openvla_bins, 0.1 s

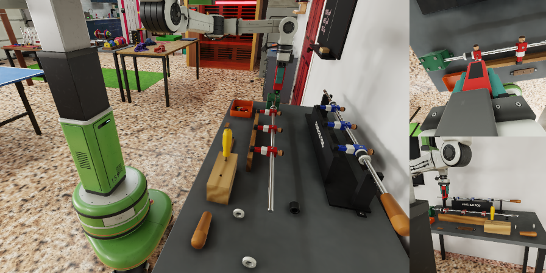R 351 -272 1063, -1 86 51, -25 49 -84, 46. Base. Camera 1366, 0 -86 -50

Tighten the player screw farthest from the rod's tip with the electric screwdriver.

128 128 128 128 128 128 98 128 128 128
